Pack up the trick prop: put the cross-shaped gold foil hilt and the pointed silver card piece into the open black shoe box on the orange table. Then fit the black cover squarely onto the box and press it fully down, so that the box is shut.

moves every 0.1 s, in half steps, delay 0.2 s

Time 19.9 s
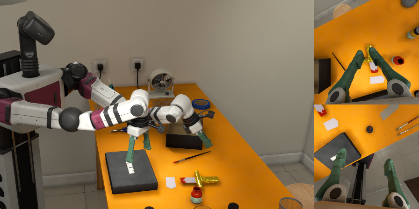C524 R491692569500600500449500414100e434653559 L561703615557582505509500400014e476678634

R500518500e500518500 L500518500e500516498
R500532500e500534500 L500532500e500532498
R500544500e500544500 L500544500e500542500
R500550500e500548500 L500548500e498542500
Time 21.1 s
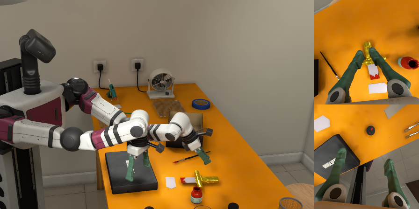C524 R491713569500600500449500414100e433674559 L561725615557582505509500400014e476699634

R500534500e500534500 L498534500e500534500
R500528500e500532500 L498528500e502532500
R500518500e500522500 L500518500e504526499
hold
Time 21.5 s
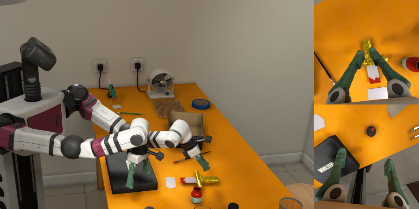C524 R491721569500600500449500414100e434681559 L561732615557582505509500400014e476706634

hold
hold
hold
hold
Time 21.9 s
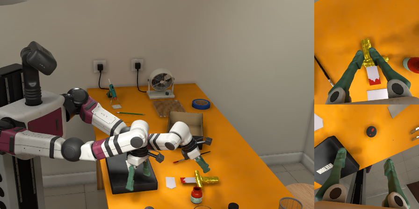C524 R491721569500600500449500414100e434682559 L561732615557582505509500400014e476708634

L504516501500500500517
L508532502500500500537
L510540502
L510542500500500500539
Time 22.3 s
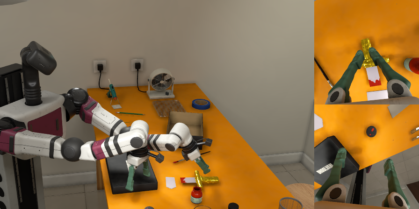C524 R491722569500600500449500414100e434682559 L562736615557582505509500400014e476708634

L510536500
L510528500500500500525
L508520500
L506516501
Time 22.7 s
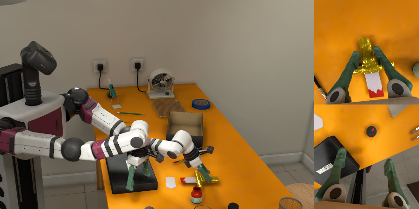C524 R491722569500600500449500414100e434682559 L564744615557582505510500400045e476707633

hold
L502502500
L500500500
hold
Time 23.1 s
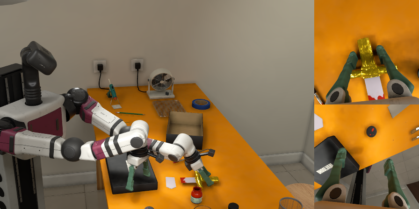C524 R491722569500600500449500414100e434682559 L565746616557582505509500400052e477706632

hold
hold
L500500500500500500479
hold
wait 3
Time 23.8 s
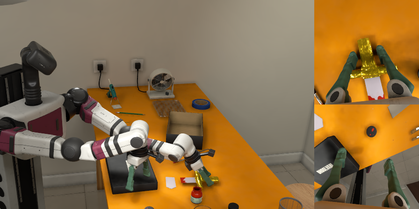C524 R491722569500600500449500414100e434682559 L565746616557582505509500400052e477706632

hold
hold
hold
hold
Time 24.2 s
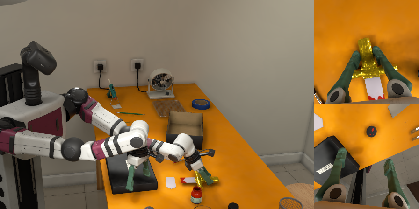C524 R491722569500600500449500414100e434682559 L565746616557582505509500400033e477706632

hold
L500494500
L500482500
L500470500
L498462500
L498464500
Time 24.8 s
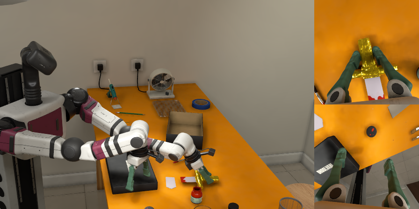C524 R491722569500600500449500414100e434682559 L565744616557582505509500400033e477705633

L500472500
L500482500
L500492502
hold
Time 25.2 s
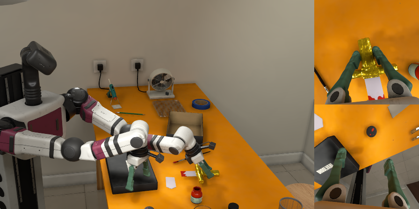C524 R491722569500600500449500414100e434682559 L565737615557582505509500400033e478703633

L500500500
hold
hold
L504492517500506500500
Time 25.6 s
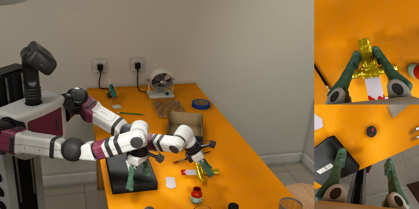C524 R491722569500600500449500414100e434682559 L565736616557582505510500400033e478703633

L511484540500512500500
L515476564500520500500
L521468583500526500500
L519466597500532500500
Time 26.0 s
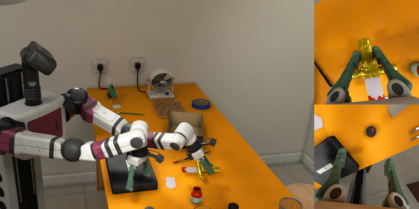C524 R491722569500600500449500414100e434682559 L567734621557582502503500400033e480705640

L513466604500534498500
L506466609499534498500
L497470611498534500500
L485474610500536500500
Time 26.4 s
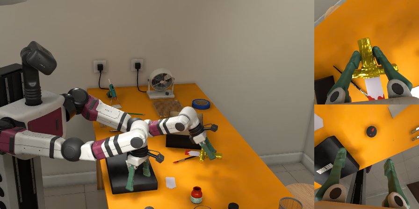C524 R491722569500600500449500414100e434682559 L571726646557581486476500403033e483705663

L476478605500534500500
L466484603498532500500
L459488601498532500500
L451492597498532500500
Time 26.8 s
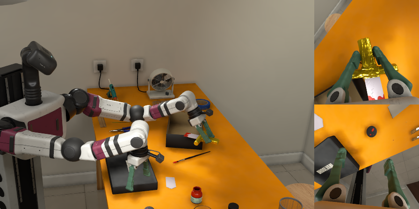C524 R491722569500600500449500414100e434682559 L567722668552581474454501411033e480699688

L448494594498530500500
L448496586500528500500
L450496576500524500500
L461498556500518500500
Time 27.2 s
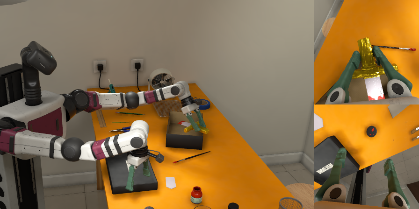C524 R491722569500600500449500414100e434682559 L557720689546580462435501424033e470691707

L475500535500512500500
L488500516
hold
hold
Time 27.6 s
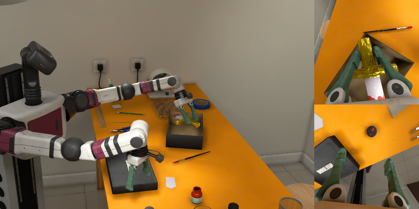C524 R491722569500600500449500414100e434682559 L549720701541580457426501432033e466686712

hold
L498522500500502500500
L498546500
L500568500
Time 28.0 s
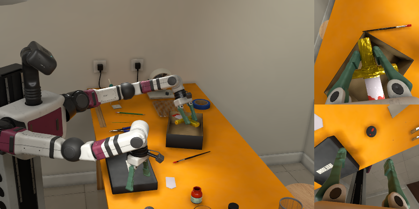C524 R491722569500600500449500414100e434682559 L549720700541580457426501433033e466687712

L500580500
L500574500
L500560500
L498542500500500500500
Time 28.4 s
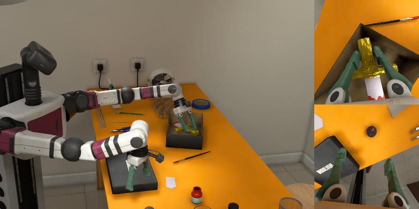C524 R491722569500600500449500414100e434682559 L549736700540580456425501433033e466695711

L498526500
L500512500
hold
hold
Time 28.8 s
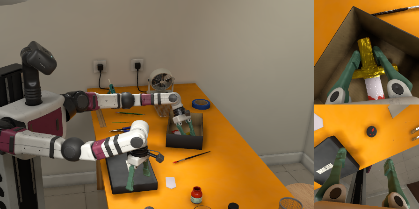C524 R491722569500600500449500414100e434682559 L549744700540580456425501433033e466698710

hold
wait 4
L498498500500500500512
hold
hold
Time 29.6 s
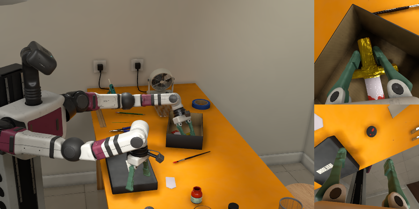C524 R491722569500600500449500414100e434682559 L549744700540580456426501433033e466698710

hold
hold
hold
L500492500
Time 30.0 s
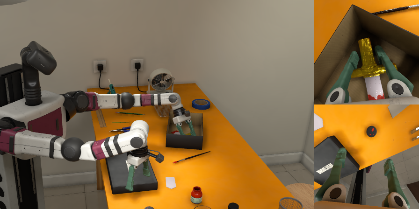C524 R491722569500600500449500414100e434682559 L549744700540580456425501433045e466698710

L500478500
L500458500
L500440500
L500428500
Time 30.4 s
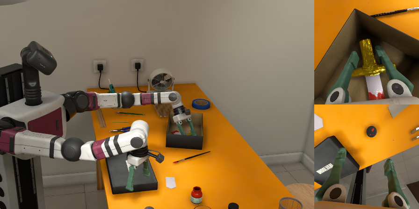C524 R491722569500600500449500414100e434682559 L549739701540580456426501433045e466696711

L499422498
L499432498
L500452500
L500472500
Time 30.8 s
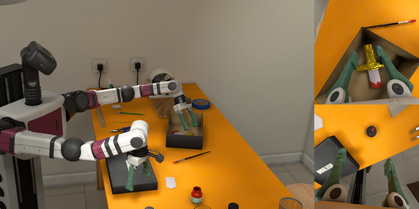C524 R491722569500600500449500414100e434682559 L549724700540580456426501433045e466688712

L500490500
hold
hold
hold
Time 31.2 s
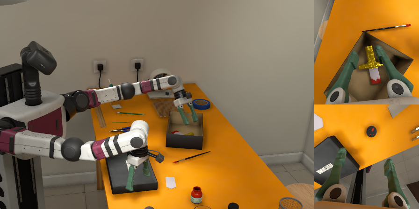C524 R491722569500600500449500414100e434682559 L549720700540580456426501433045e466686712

hold
R498498500 L500498500
R498490500e500492500 L500490500e500492500
R500480500e500480500 L500480500e500480500
R500468500e500468500 L498468500e500470500
R498460500e500462500 L498460500e500464500
R498454500e500456500 L500452500e502458499
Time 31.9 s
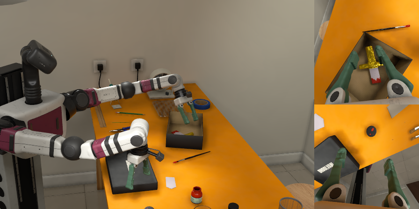C524 R491718569500600500449500414100e434678559 L549717700540580456426501433045e467682712

R500452500e500452500 L500450500e502456499
R500458500e500456500 L500458500e500460500
R500462500e500462500 L500462500e500462500
R500462500e500462500 L500462500e500462500
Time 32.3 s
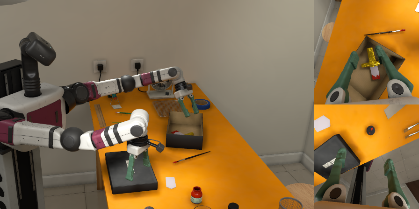C524 R491708569500600500449500414100e434668559 L549707700540580456426501433045e467673712

R500462500e500462500 L498462500e500462500
R500464500e500464500 L498464500e500462500
R498462500e500462500 L500460500e500460500
R498458500e500458500 L500458498e500458500
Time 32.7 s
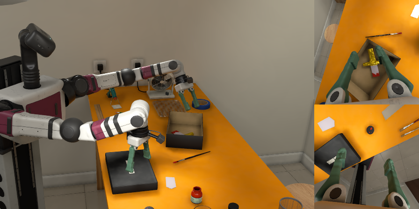C524 R491700569500600500449500414100e434660559 L549698701540580456425501433045e467664712

R500456500e500456500 L500456500e500458500
R500460500e500460500 L498460500e500460500
R500460500e500462500 L500460500e500460500
R500460500e500460500 L500460500e500460500
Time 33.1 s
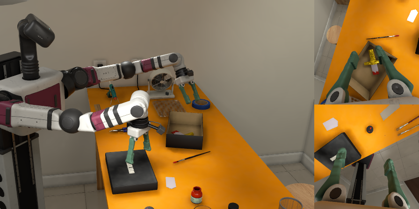C524 R491690569500600500449500414100e434650559 L549689701540580456426501433045e467655712

R500460500e500460500 L500460500e500460500
R498460500e500462500 L498460500e500460500
R498460500e500460500 L498460500e500460500
R500460498e500460500 L500460500e500460500
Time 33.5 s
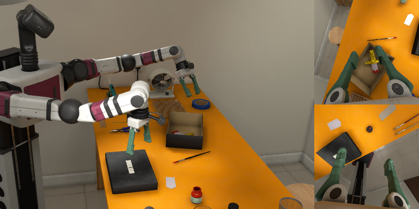C524 R491681569500600500449500414100e434642559 L549680701540580456426501433045e467646712

R500460498e500460500 L500460500e500460500
R500462500e500462500 L500460500e500460500
R500464500e500464500 L500462500e500462500
R500470500e500470500 L498470500e500466502
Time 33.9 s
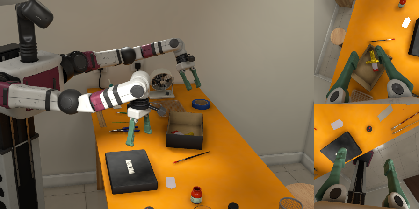C524 R491672569500600500449500414100e434633559 L549671701540580456426501433045e467637712

R498480500e500478500 L498480500e498474501
R500490500 L500490498
hold
hold
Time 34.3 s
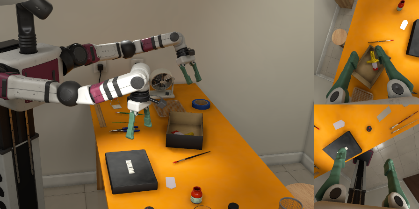C524 R491667569500600500449500414100e434628559 L549665701540580456425501433045e467631712

hold
hold
L493508486500498502497
R498498500 L489522468501498506493
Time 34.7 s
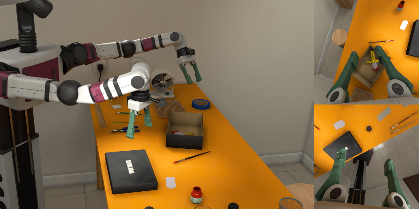C524 R491667569500600500449500414100e434628559 L549666700540580456425501433045e467632712

L484538447504498509500
L480552429503496511488
L479564419505496514500
L478566414505498514494
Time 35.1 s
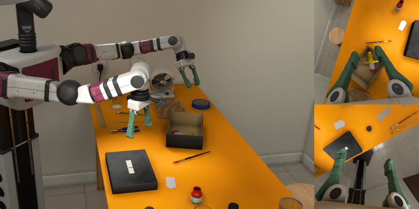C524 R491667569500600500449500414100e434628559 L547672692537583458427498432035e464637714

L479568410505498514500
L478568412507500512493
L478566412508502510500
L478566412508502510494
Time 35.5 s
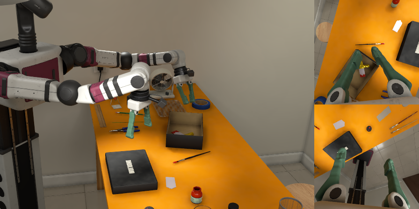C524 R491667569500600500449500414100e434628559 L542687673529588462429493430025e466653705

L478568412508502510500
L478568412508502508497
L476568412509504506500
L476566412509504504500
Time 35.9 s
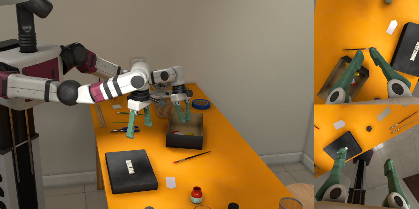C524 R491667569500600500449500414100e434628559 L537703653522592467428492431015e468669687

L478566412509506504500
L478568412509506504500
L480568413508506500500
L480566415509508498500
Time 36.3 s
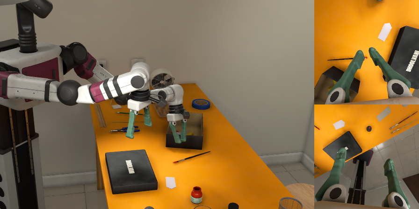C524 R491667569500600500449500414100e434628559 L532718633516595473426494433014e465678665

L480560421509508498500
L482552430507506498500
L488540450503504497500
L494526468502504499500
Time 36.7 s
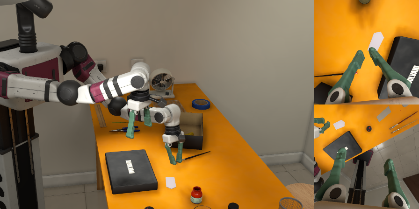C524 R491667569500600500449500414100e434628559 L528732615515596478422498437014e461680647

L498512485
hold
hold
hold
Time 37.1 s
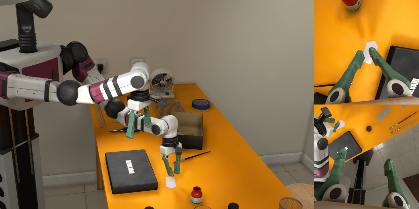C524 R491667569500600500449500414100e434628559 L527737609515597480421500439014e461679642

hold
L500514500
L500528500500498498500
L500536500
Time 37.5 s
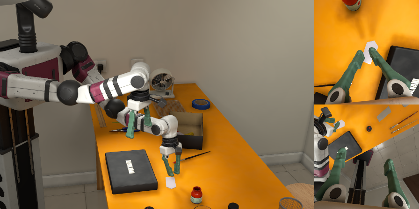C524 R491667569500600500449500414100e434628559 L527737609516597479421500439014e461679642

L500538500
L500530500
L500520500
L498514500
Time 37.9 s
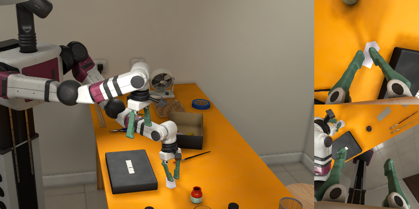C524 R491667569500600500449500414100e434628559 L527745609516597480421500438014e462677640

L500510502
L496506517
L490506539
L488506559
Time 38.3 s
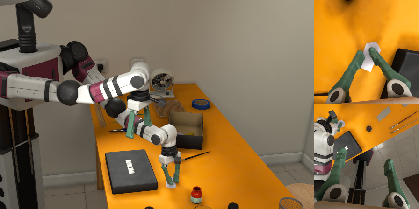C524 R491667569500600500449500414100e434628559 L526748609517596480421501438014e461678641

L485508570
L484508574
L481508576
L481508576
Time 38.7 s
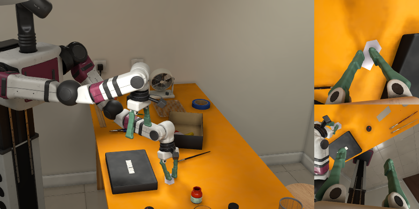C524 R491667569500600500449500414100e434628559 L524748623517596479421500438014e456685653

L480508573
L478508573
L477508575
L477508575
